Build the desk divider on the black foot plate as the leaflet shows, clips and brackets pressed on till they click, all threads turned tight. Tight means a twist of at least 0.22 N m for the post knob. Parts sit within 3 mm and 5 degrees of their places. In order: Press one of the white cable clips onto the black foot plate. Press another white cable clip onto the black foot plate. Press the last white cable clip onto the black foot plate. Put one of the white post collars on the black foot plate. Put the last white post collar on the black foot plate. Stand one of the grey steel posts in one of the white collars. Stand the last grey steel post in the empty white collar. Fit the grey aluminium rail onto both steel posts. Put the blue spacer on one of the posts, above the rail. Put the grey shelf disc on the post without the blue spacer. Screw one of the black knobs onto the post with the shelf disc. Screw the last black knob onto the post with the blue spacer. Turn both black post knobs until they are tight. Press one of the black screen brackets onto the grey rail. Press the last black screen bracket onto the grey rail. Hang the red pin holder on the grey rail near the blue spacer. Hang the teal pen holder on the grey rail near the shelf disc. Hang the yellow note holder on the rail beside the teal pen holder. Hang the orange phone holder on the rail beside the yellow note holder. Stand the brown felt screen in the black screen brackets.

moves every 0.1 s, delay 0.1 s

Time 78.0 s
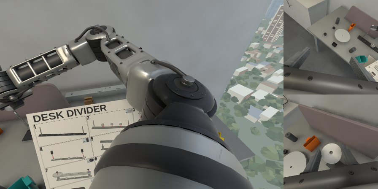C538 R371579341434564538550501586053e472525347 L378532200449570551571500571110e449507116 E425538

R501508495
R500509498
R500510500
R500509501e498502499
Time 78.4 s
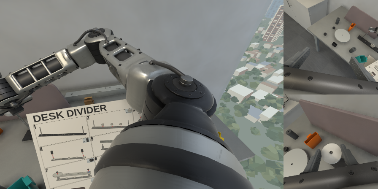C538 R372583338434565538550501586053e470526347 L378532200449569551571500571110e449507116 E425538

R500508500e499499499
R500506500
R500503500
hold
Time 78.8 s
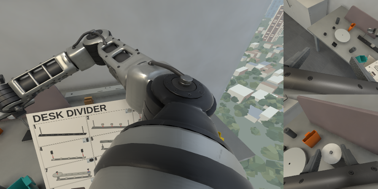C538 R372586338434565538550501586053e470527346 L378532200449570551571500571110e449507116 E425538

hold
hold
R500505500
R500510500
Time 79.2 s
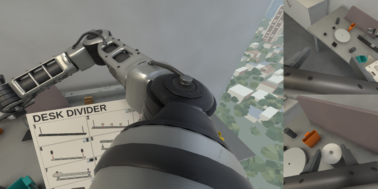C538 R372586338434565538550501586053e470527346 L378531200449569551571500571110e449507116 E425538

R500517500
R500523500
R500526500
R500526500
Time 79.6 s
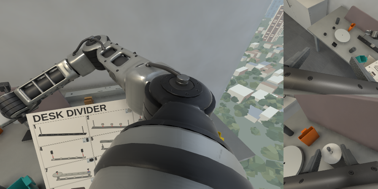C538 R372595338434565538550501586053e469531346 L378531200449570551571500571110e449507116 E425538

R501527500
R501527500e494513495
R500527499e494512494
R500526500e494513494
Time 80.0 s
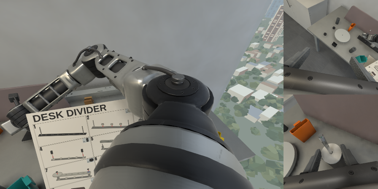C538 R372606338434564538550501586053e467537344 L378531200449570551571500571110e449507116 E425538

R500524500
R500522500
R500516500
R501511500
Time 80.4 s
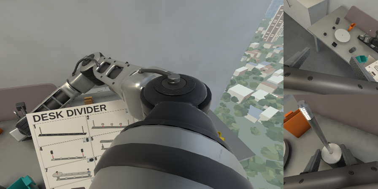C538 R372616338434565538550501586053e465542342 L378531200449570551571500571110e449507116 E425538

R500508500
R500506500
hold
R501503499500500500500
